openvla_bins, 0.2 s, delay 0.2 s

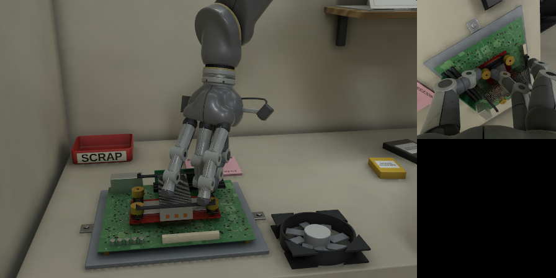R -1 79 781, -10 99 8, -36 4 -93, 15, tips 0 -21 174, 30 95 176, 0 16 178, -30 101 174. Base. Camera 398, 0 -94 -34

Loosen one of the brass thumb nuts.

128 128 128 128 128 128 37 128 123 128 128 128 128 128 132 128 128 128 128 128 128 128
